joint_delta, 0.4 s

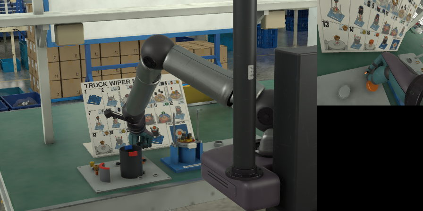R joints -44 65 -33 78 -13 21 88, 675 173 20, 12 10 -99, 76 -65 3, 0, tips 14 33 125, 17 52 126, 6 43 71, -10 40 63, -21 39 57. Torso joints 695. Base. Camera -1074 771 662, 90 -36 -24, -38 -93 -3

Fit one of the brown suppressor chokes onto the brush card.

R500484501504499509491500t502512496i501495497m500500495r500500495l501500497 B500500500
